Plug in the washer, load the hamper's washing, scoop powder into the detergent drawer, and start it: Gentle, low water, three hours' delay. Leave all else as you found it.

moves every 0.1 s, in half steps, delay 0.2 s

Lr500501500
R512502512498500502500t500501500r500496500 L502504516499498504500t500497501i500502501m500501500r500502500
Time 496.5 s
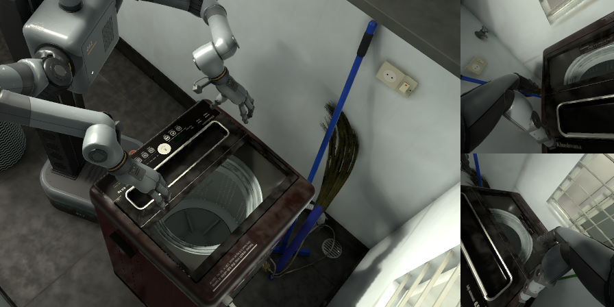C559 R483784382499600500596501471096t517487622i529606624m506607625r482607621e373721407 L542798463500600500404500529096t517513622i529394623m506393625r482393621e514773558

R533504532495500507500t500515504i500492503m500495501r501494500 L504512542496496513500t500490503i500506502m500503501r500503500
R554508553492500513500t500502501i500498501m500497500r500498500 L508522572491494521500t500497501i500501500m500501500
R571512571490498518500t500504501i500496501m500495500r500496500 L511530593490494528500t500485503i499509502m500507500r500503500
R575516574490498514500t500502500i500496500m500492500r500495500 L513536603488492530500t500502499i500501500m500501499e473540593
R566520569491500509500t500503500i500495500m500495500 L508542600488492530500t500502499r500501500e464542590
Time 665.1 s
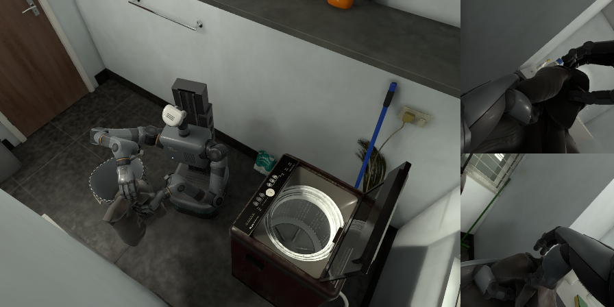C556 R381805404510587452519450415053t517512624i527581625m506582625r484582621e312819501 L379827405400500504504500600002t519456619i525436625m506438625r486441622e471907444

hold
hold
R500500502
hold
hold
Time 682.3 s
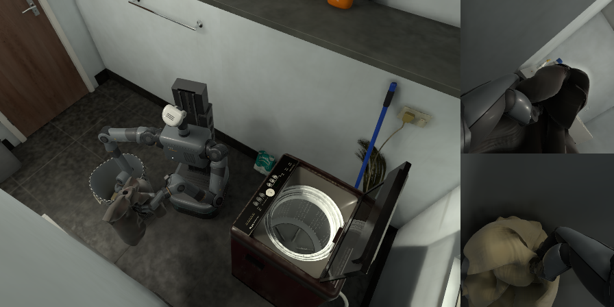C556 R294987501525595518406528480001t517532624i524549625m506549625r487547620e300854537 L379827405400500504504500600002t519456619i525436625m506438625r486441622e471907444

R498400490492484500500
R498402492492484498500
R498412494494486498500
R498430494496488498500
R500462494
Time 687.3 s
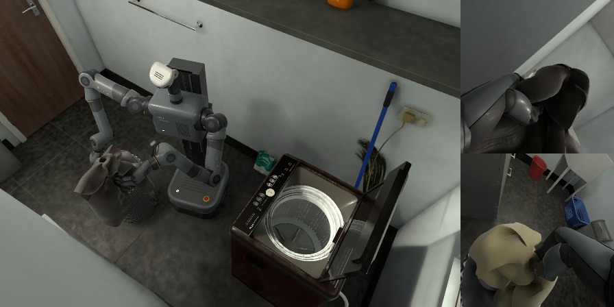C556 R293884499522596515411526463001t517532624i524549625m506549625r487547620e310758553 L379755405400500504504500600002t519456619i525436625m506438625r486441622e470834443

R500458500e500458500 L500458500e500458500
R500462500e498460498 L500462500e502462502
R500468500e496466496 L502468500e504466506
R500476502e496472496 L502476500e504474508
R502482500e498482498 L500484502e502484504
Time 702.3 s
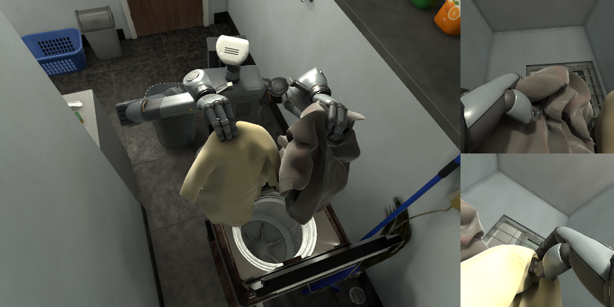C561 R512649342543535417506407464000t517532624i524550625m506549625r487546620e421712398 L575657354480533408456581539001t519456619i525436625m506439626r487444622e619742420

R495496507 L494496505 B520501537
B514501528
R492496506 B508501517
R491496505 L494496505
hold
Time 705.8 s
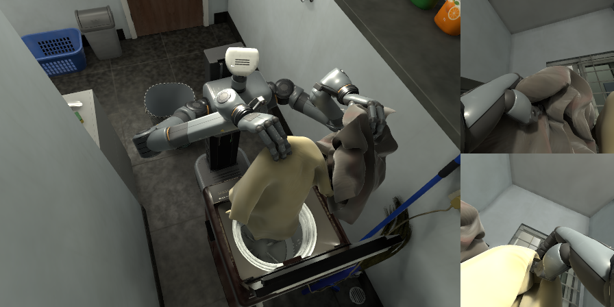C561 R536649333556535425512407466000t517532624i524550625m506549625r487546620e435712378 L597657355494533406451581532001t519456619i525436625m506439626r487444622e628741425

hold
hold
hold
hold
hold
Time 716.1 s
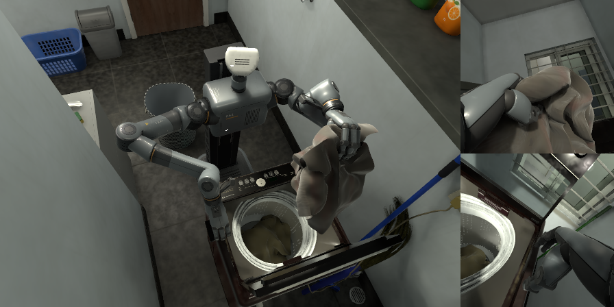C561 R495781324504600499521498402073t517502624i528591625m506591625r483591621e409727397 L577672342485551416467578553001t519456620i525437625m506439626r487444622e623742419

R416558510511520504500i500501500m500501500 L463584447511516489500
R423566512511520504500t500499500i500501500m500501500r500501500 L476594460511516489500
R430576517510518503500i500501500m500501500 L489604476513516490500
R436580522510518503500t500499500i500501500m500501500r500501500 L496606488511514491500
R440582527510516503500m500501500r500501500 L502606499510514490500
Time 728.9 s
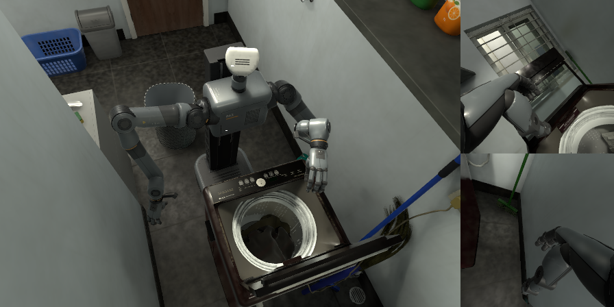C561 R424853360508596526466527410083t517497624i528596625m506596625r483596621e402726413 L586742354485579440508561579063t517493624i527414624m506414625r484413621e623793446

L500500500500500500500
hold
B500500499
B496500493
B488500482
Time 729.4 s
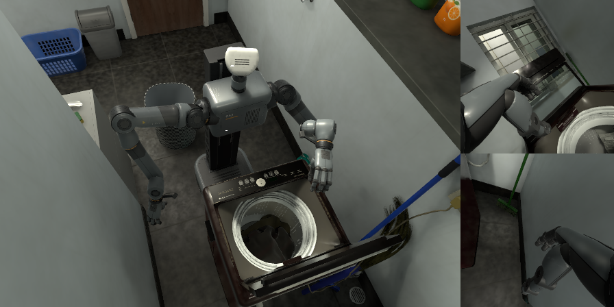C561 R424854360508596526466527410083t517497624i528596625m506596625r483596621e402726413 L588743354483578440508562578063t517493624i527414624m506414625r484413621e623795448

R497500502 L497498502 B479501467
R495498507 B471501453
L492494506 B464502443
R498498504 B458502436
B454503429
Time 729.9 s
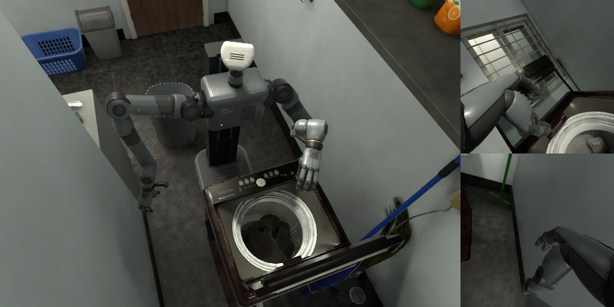C561 R404854388512596525452527416083t517497624i528596625m506596625r483596621e392726440 L564743358474578444520562576063t517493624i527414624m506414625r484413621e615794445

L500500503 B452503425
B451504423
B451504424
B452504428
B456503435
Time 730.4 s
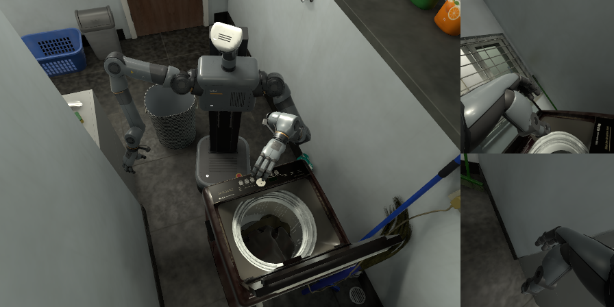C561 R380854442518596521433527431083t517497624i528596625m506596625r483596621e382726500 L527743372461578452539562569063t517493624i527414624m506414625r484413621e598794443

B461502443
L505502496 B468502452
R501500494502500499500 B475501462
B483501475
L502502496 B492501488
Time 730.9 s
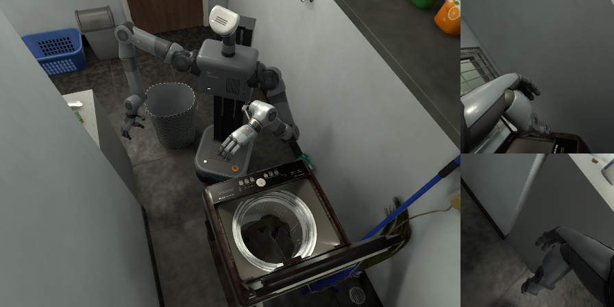C561 R372853490522596516420527447083t517497624i528596625m506596625r483596621e386726545 L502743390452578461552562559063t517493624i527414624m506414625r484413621e585794445

R502500496 L503502495 B497501492
B498501486
R500502497 B495501471
R498500504 B492501456
R498500507 L496496508 B489501444
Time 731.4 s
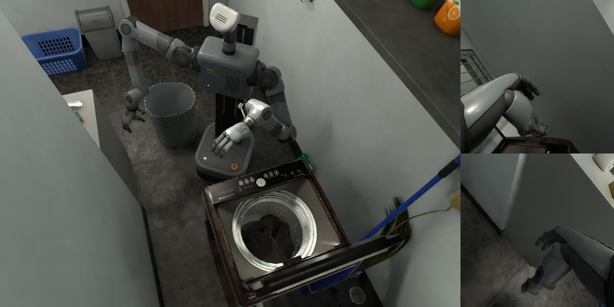C561 R371853499523596516417528451083t517497624i528596625m506596625r483596621e387726555 L496743392449578464555561557063t517493624i527414624m506414625r484413621e581794444

R499500506 B488501437
R500500503 B487502432
B486502428
L500500500 B485502426
B485502427
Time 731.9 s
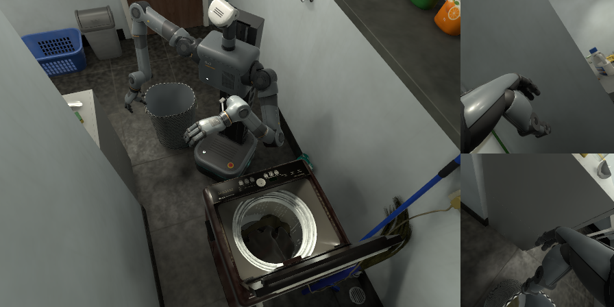C561 R370854541526596510408528473083t517497624i528596625m506596625r483596621e400726590 L465743407442578477567562541063t517493624i527414624m506414625r484413621e561794436

B486502430
B487502434
B488501441
B490501450
L502500499 B493501461
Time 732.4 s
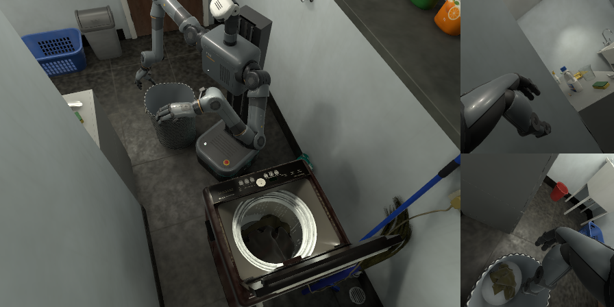C561 R381854584528596502404528497083t517497624i528596625m506596625r483596621e422726624 L438743431438578493576562523063t517493624i527414624m506414625r484413621e537794433

R500500497 B495501472
L501502494 B498501485
R499500496
R499498496 L502500496
hold
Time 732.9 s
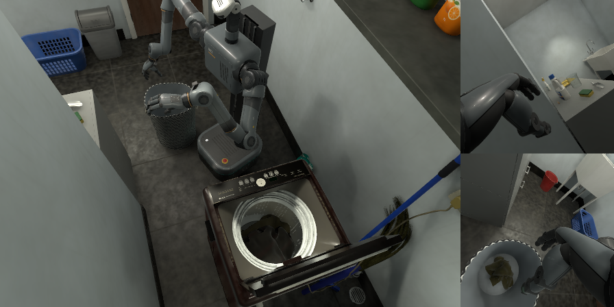C561 R386854597528596500404528505083t517497624i528596625m506596625r483596621e431726634 L430743439438578498577562516063t517493624i527414624m506414625r484413621e530794434

hold
B500500500
R500502500 L500502500
R500506500e500508500 L500508500e500508500
R500514500e500514500 L500514500e500514500
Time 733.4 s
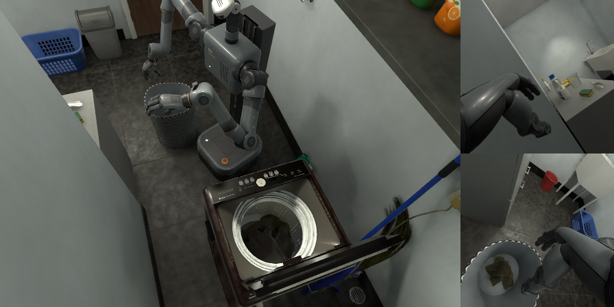C561 R386854596528596500404528505083t517497624i528596625m506596625r483596621e430726633 L431743439438578498577562516063t517493624i527414624m506414625r484413621e530795434

R500522500e500522500 L500520500e499522498
R500528500e500530500 L500528500e499528498
R500536500e501536502 L500536500e499536498
R500540500e500540500 L500542500e500542500
R500546500e497546500 L500546500e501546502
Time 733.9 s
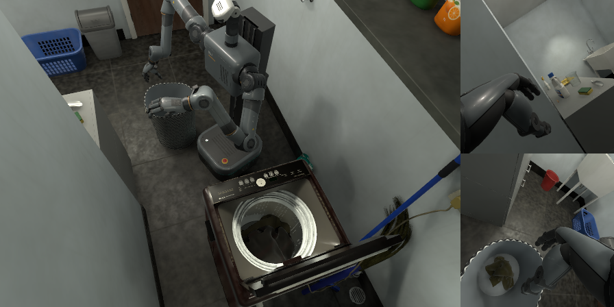C561 R386860596528596500404528505083t517497624i528596625m506596625r483596621e430733633 L431750439438578498577562516063t517493624i527414624m506414625r484413621e530801434

R500552500e494550499 L500552500e507548505
R500548500e497546500 L500548500e505544503
R502544499e497542500 L500544500e501542502
R502540499e500540500 L500540500e500542500
R501542502e500542500 L500542500e500542500
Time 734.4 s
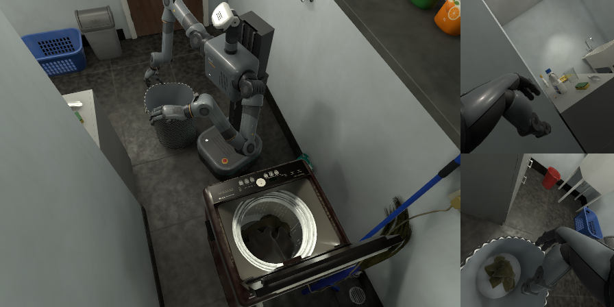C561 R386873596528596500404528505083t517497624i528596625m506596625r483596621e429745633 L430763439438578498577562516063t517493624i527414624m506414625r484413621e531813435

R500542500e500542500 L500542500e500542500
R500540500e500540500 L500540500e499540498
R500540500e500540500 L500540500e500542500
R500540500e500540500 L502540499e500540500
R499538498e501540502 L502538499e499540498
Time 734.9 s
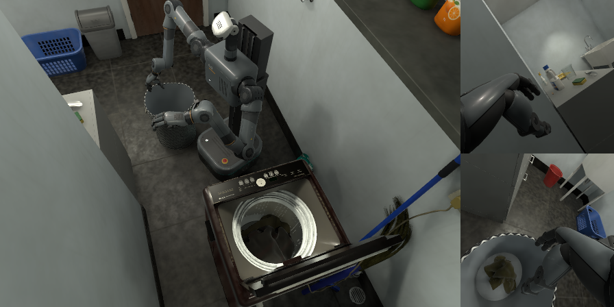C561 R386884597528596500404528506083t517497624i528596625m506596625r483596621e429757633 L430774439438578498577562516063t517493624i527414624m506414625r484413621e531825435

R500540500e500542500 L500542500e500542500
R500540500e500542500 L500542500e500542500
R503540500e500540500 L501540502e499540498
R502544499e500542500 L501542502e500542500
R500544500e500544500 L500542500e500542500
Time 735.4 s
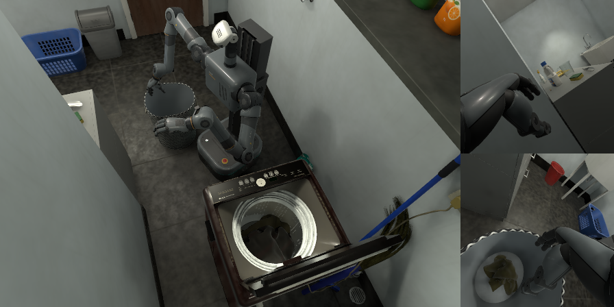C561 R386895596528596500404528505083t517497624i528596625m506596625r483596621e430768633 L431785439438578498577562516063t517493624i527414624m506414625r484413621e531836434

R500540500e501542502 L500540500e499542498
R500542500e500542500 L500542500e500542500
R500542500e500542500 L500542500e500542500
R500540500e500540500 L500540500e499540498
R500540500e500540500 L500542500e500542500
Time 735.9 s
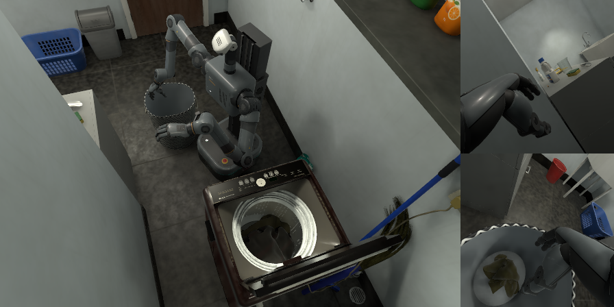C561 R386907596528596500404528505083t517497624i528596625m506596625r483596621e429779633 L431796439438578498577562516063t517493624i527414624m506414625r484413621e531847434

R501540502e500540500 L500540500e500542500
R500540500e500542500 L500542500e500542500
R500542500e500544500 L500542500e500542500
R500544500e500544500 L500542500e500542500
R500542500e500542500 L500542500e500542500
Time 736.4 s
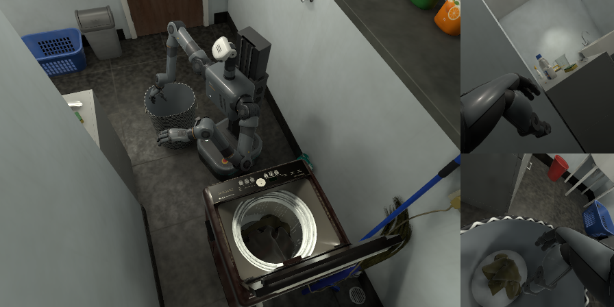C561 R386919596528596500404528505083t517497624i528596625m506596625r483596621e430790633 L430809439438578498577562516063t517493624i527414624m506414625r484413621e531858434

R500540500e500540500 L500540500e500542500
R500540500e500540500 L502540499e500542500
R500542500e500542500 L502542499e500542500
R500542500e500542500 L500544500e500542500
R500540500e500542500 L500542500e500542500
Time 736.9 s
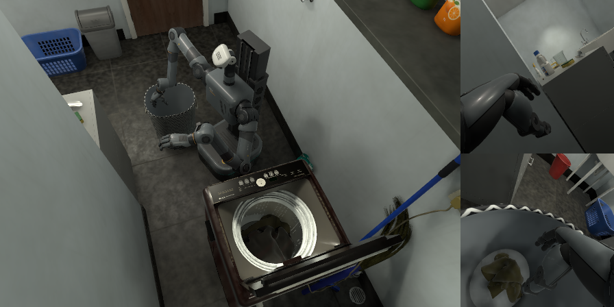C561 R386929596528596500404528506083t517497624i528596625m506596625r483596621e430802633 L431819439438578498577562516063t517493624i527414624m506414625r484413621e531870435

R500540500e500540500 L500540500e499540498
R500540500e501542502 L500538500e499540498
R501536502e503538500 L500536500e496538498
R499528498e506532501 L500530500e493534495
R503524500e506526501 L500522500e495526497
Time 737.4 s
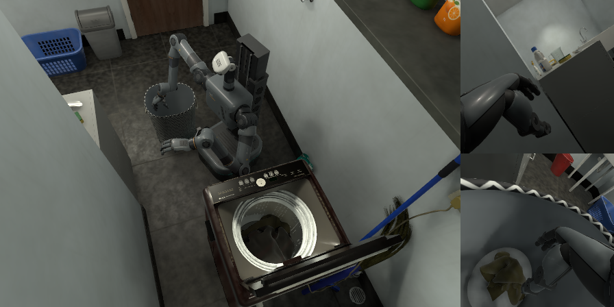C561 R386940596528596500404528505083t517497624i528596625m506596625r483596621e430813633 L431830439438578498577562516063t517493624i527414624m506414625r484413621e531881434

R499514498e503518500 L500514500e498516497
R500508500
hold
L500502500
hold
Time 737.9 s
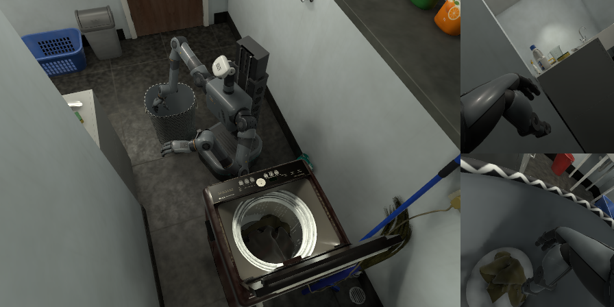C561 R386943596528596500404528505083t517497624i528596625m506596625r483596621e431816633 L430833439438578498577562516063t517493624i527414624m506414625r484413621e530884433

hold
R500502500m500501500r500501500
R505512503500502503500
R515526509499506506500t500499500i500501500
R521544514498510507500
R524558517498510507500
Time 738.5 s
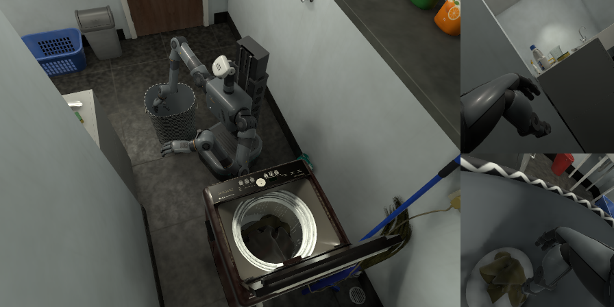C561 R387945597527596500404526507083t517497624i528596625m506597625r483597621e430818633 L430833439438578498577562516063t517493624i527414624m506414625r484413621e530884434

R523576523497512505500
R518590526495512504500m500501500r500501500
R506598523497512500500
R495600519498510494500
R488602514498510491500
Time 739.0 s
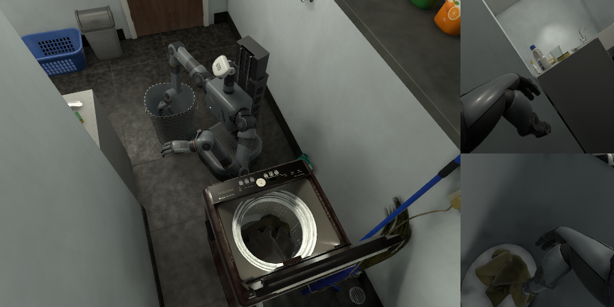C561 R392964602522597495404522516085t517496624i528597625m506597625r483597621e423833632 L430833439438578498577562516063t517493624i527414624m506414625r484413621e530884434

R486602508500510490500t500499500i500501500
R487602503504512489500e492596473
R490604500507514489500m500501500r500501500
R496604498514516492500
R497602490518514496500
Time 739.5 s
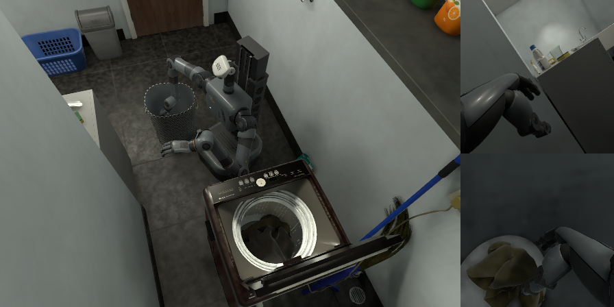C561 R390992605530595492408531525087t516495623i528598625m506598625r483598621e419858625 L430833439438578498577562516063t517493624i527414624m506414625r484413621e530884434

R508600484522514505500e503598429
R522596483526512513500t500499500i500501500m500501500r500501500e521600430
R532582485523508520500e537592443
R535568493518506519500
R523556497510504513500
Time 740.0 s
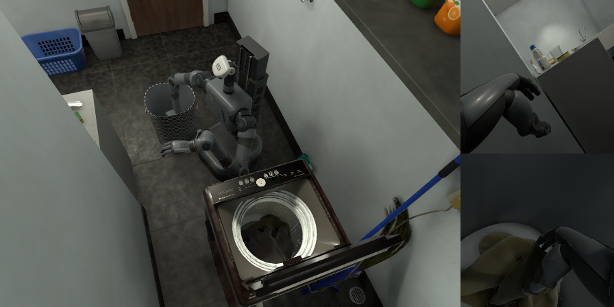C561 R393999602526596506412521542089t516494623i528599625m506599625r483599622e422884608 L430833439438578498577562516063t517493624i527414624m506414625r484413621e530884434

R507546499
R501536502
R503526500
R502516499t501501500i500499500r500500499
R504514499
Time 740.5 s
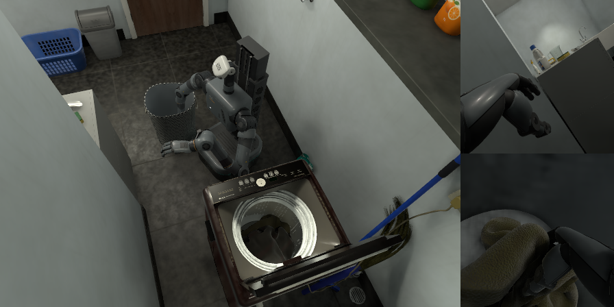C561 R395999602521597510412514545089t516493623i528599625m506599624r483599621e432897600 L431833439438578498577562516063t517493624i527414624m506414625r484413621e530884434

hold
Rt501503501 L498500501
Ri500502499
Rt501504501i500503499
hold
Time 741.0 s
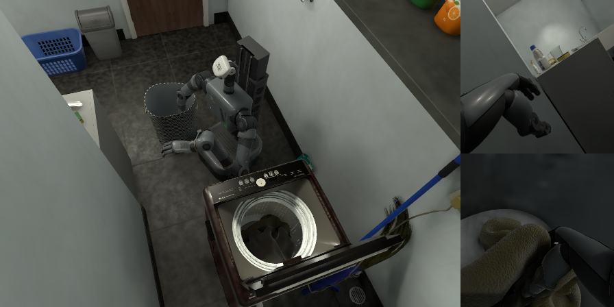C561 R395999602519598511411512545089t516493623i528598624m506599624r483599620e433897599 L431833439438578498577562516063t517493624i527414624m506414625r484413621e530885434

Rt501506501i500497500m500497501r500496501
Rt500507500i499494500m500494500r501493501
Ri499493500
Rt500507500i499492500m500495500
Rt500508501i499492501m500494501r500496500
Rt500508501i500495501r500496500
Rt500503500m500494500r500495500
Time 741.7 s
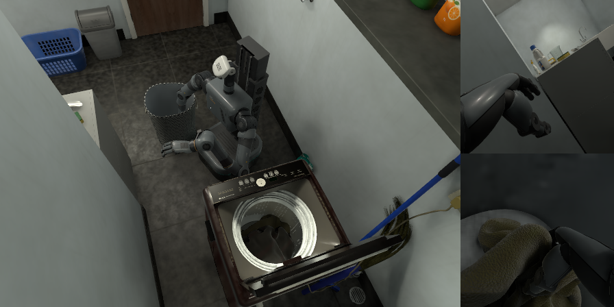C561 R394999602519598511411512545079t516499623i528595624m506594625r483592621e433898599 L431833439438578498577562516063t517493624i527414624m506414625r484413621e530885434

Rr500495500
Ri500496501m500495500r500495500
Rt500502501m500495501r500495500
Rm500495501r500495500
Ri500497501m500495500r500495500
Rt501502501m500495500r500495500
Rt500501500r500495500
Ri500498500m500495500r500495500
Rt501500500m500495500r500495500
Rm500495499r500495500
Rm500495500r500495500
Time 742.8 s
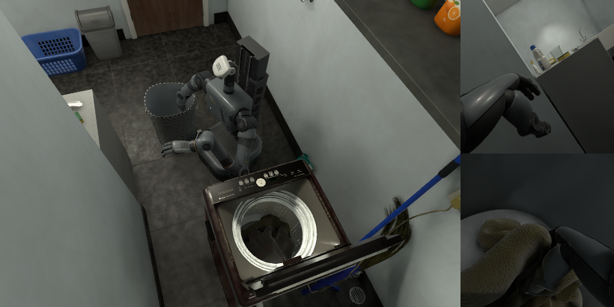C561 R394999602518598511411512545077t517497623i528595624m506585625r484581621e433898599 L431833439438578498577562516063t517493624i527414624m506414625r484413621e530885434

Rt500501500m500495500r500495500
Rm500495500r500495500
Rm500495500r500495500
Rm500495500r500495500
Rm500495500r500494500
Rm500495500r501494500
Rm500494500r501494500
